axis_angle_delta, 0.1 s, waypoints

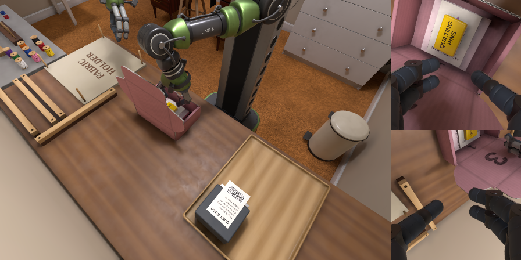R 483 -243 253, 45 52 -73, 5 80 60, 30, tips 0 -24 145, 12 23 147, -12 23 147. L 528 44 153, 1 -25 -97, -33 91 -24, 37, tips 0 27 145, 12 -27 146, -12 -27 146. Base. Camera 837 398 690, -42 -33 -84, -64 77 1

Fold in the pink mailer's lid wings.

right position: 0.3 0.2 -0.8; rotation: 0.79 0.21 -0.58 12.9; gripper: 3.3; thumb: 0.0 -0.2 0.1; index: 0.0 0.1 -0.1; middle: 0.0 0.1 0.1
left position: -0.1 2.5 0.4; rotation: -0.67 -0.01 0.74 12.2; gripper: 3.2; thumb: 0.0 -0.3 0.0; index: 0.0 0.4 -0.1; middle: 0.0 0.4 -0.1
base: 0.0 -0.1 0.0
